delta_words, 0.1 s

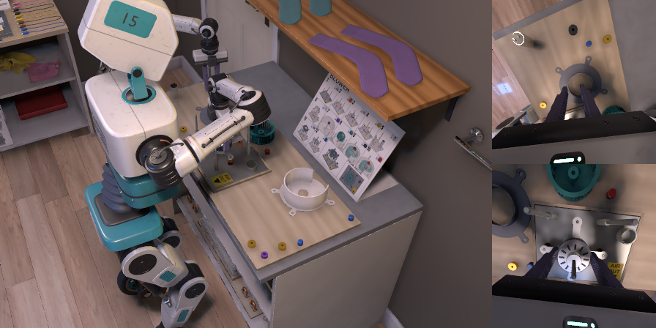R -88 1263 1455, 0 100 0, 43 0 -90, 81. L -133 1197 1710, 0 100 0, 96 0 27, 31. Base. Camera 2142, 0 69 72, 100 0 0

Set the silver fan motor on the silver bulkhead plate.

R down 2 close 10 L right 0 B500500500
